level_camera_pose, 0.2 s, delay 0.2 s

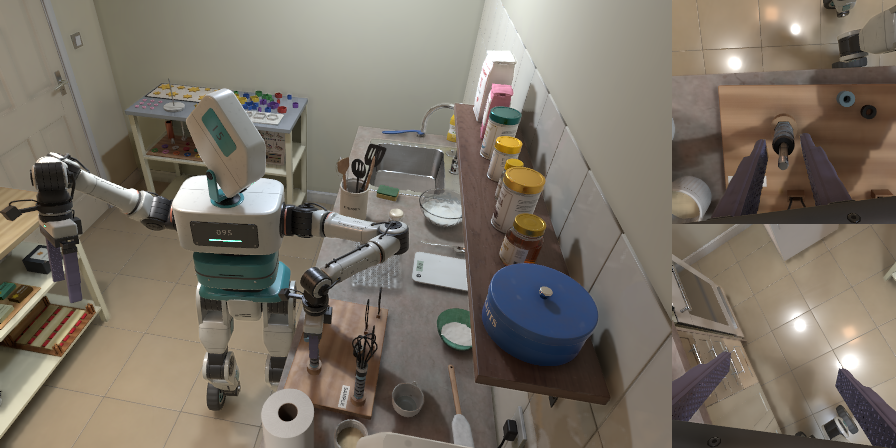R -598 784 747, -1 94 -34, -68 25 69, 128. L -19 1070 806, 0 100 0, 7 0 100, 40. Base. Camera 1193, 2 61 79, 100 -4 0
R351696437499594466432525569128 L495767452500600500507500600040 B500500500

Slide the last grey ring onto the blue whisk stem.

L499765452
